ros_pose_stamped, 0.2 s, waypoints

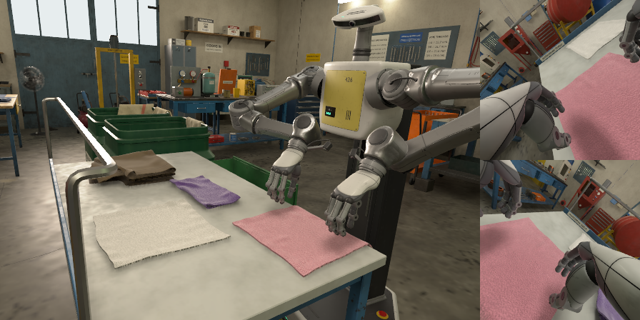R 464 193 873, 2 1 -100, 92 40 2, 43, tips 14 21 134, 25 80 136, 7 81 136, -11 80 131. L 428 412 873, -1 0 -100, -99 -17 1, 42, tips 14 -22 134, 25 -80 136, 6 -80 135, -11 -80 132. Base. Camera 977 976 1236, -40 -88 -26, -92 40 4
right_pose: {position: {x: 0.4639, y: 0.1931, z: 0.8731}, orientation: {x: 0.547, y: 0.837, z: 0.008, w: 0.007}}
right_gripper: {position: 0.0431}
right_thumb: {thumb_x: 0.0137, thumb_y: 0.0211, thumb_z: 0.1343}
right_index: {index_x: 0.0251, index_y: 0.0802, index_z: 0.1356}
right_middle: {middle_x: 0.0066, middle_y: 0.0806, middle_z: 0.1357}
right_ring: {ring_x: -0.0115, ring_y: 0.0804, ring_z: 0.1315}
left_pose: {position: {x: 0.4277, y: 0.4115, z: 0.8734}, orientation: {x: 0.763, y: -0.646, z: -0.002, w: 0.003}}
left_gripper: {position: 0.0421}
left_thumb: {thumb_x: 0.0138, thumb_y: -0.0217, thumb_z: 0.1345}
left_index: {index_x: 0.0249, index_y: -0.0800, index_z: 0.1357}
left_middle: {middle_x: 0.0064, middle_y: -0.0801, middle_z: 0.1354}
left_ring: {ring_x: -0.0111, ring_y: -0.0804, ring_z: 0.1315}
base: {forward: 0.0000, left: 0.0000, turn_left: 0.000}

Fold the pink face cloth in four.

right_pose: {position: {x: 0.4755, y: 0.1944, z: 0.8734}, orientation: {x: 0.590, y: 0.808, z: 0.010, w: 0.010}}
right_gripper: {position: 0.0433}
right_thumb: {thumb_x: 0.0142, thumb_y: 0.0209, thumb_z: 0.1344}
right_index: {index_x: 0.0251, index_y: 0.0803, index_z: 0.1356}
right_middle: {middle_x: 0.0065, middle_y: 0.0807, middle_z: 0.1357}
right_ring: {ring_x: -0.0114, ring_y: 0.0800, ring_z: 0.1314}
left_pose: {position: {x: 0.4385, y: 0.4106, z: 0.8734}, orientation: {x: 0.766, y: -0.643, z: 0.004, w: -0.005}}
left_gripper: {position: 0.0419}
left_thumb: {thumb_x: 0.0141, thumb_y: -0.0218, thumb_z: 0.1345}
left_index: {index_x: 0.0248, index_y: -0.0796, index_z: 0.1357}
left_middle: {middle_x: 0.0064, middle_y: -0.0796, middle_z: 0.1354}
left_ring: {ring_x: -0.0111, ring_y: -0.0805, ring_z: 0.1315}
base: {forward: 0.0000, left: -0.0001, turn_left: 0.000}
